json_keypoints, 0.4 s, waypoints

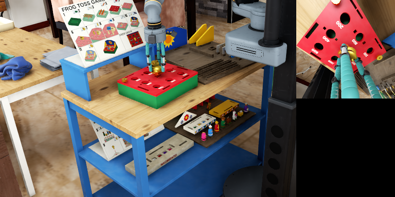R 469 269 124, 0 0 -100, 100 6 0, 54. Base. Camera -752 1366 816, 68 -57 -46, -67 -74 -8
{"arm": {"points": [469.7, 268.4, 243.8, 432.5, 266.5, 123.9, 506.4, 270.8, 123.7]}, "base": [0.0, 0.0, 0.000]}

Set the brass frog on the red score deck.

{"arm": {"points": [469.8, 267.6, 229.6, 438.7, 265.3, 109.2, 503.8, 269.7, 110.0]}, "base": [0.0, -0.2, 0.000]}
